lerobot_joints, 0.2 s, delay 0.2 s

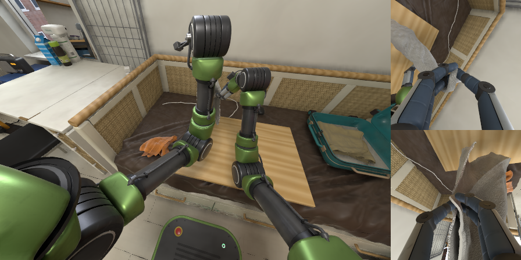R joints -18 47 107 -2 -89 -140, 687 33 360, 35 52 -78, -94 22 -27, 0, tips 0 -4 145, 12 7 147, -12 9 149. L joints -23 60 119 -44 -94 -167, 641 128 538, 71 13 -69, 60 41 69, 0, tips 0 4 145, 12 -4 147, -12 -5 147. Torso joints 237. Base. Head 14 48. Camera 111 19 719, 65 16 -74, 24 -97 0
{"right_j1.pos": -18.5, "right_j2.pos": 46.7, "right_j3.pos": 106.9, "right_j4.pos": -1.9, "right_j5.pos": -88.8, "right_j6.pos": -140.4, "right_grip.pos": 0, "right_thumb_x.pos": 0.0, "right_thumb_y.pos": -4.2, "right_thumb_z.pos": 145.0, "right_index_x.pos": 11.5, "right_index_y.pos": 6.5, "right_index_z.pos": 146.8, "right_middle_x.pos": -11.5, "right_middle_y.pos": 9.4, "right_middle_z.pos": 148.8, "left_j1.pos": -23.0, "left_j2.pos": 60.2, "left_j3.pos": 119.1, "left_j4.pos": -44.2, "left_j5.pos": -94.2, "left_j6.pos": -167.2, "left_grip.pos": 0, "left_thumb_x.pos": 0.0, "left_thumb_y.pos": 4.3, "left_thumb_z.pos": 145.5, "left_index_x.pos": 11.5, "left_index_y.pos": -4.4, "left_index_z.pos": 147.0, "left_middle_x.pos": -11.5, "left_middle_y.pos": -5.4, "left_middle_z.pos": 146.7, "t1.pos": 236.9, "forward.pos": 0.0, "left.pos": 0.0, "turn_left.pos": 0.0, "pan.pos": 13.9, "tilt.pos": 47.9}

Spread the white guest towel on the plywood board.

{"right_j1.pos": -18.5, "right_j2.pos": 47.1, "right_j3.pos": 105.9, "right_j4.pos": -1.1, "right_j5.pos": -88.4, "right_j6.pos": -140.6, "right_grip.pos": 0, "right_thumb_x.pos": 0.0, "right_thumb_y.pos": 23.4, "right_thumb_z.pos": 127.1, "right_index_x.pos": 11.5, "right_index_y.pos": -17.5, "right_index_z.pos": 134.1, "right_middle_x.pos": -11.5, "right_middle_y.pos": -19.1, "right_middle_z.pos": 133.5, "left_j1.pos": -23.0, "left_j2.pos": 60.3, "left_j3.pos": 118.9, "left_j4.pos": -44.5, "left_j5.pos": -93.8, "left_j6.pos": -167.2, "left_grip.pos": 0, "left_thumb_x.pos": 0.0, "left_thumb_y.pos": -25.4, "left_thumb_z.pos": 125.7, "left_index_x.pos": 11.5, "left_index_y.pos": 19.1, "left_index_z.pos": 133.1, "left_middle_x.pos": -11.5, "left_middle_y.pos": 17.8, "left_middle_z.pos": 133.6, "t1.pos": 236.9, "forward.pos": 0.1, "left.pos": -0.1, "turn_left.pos": 0.0, "pan.pos": 13.8, "tilt.pos": 47.9}
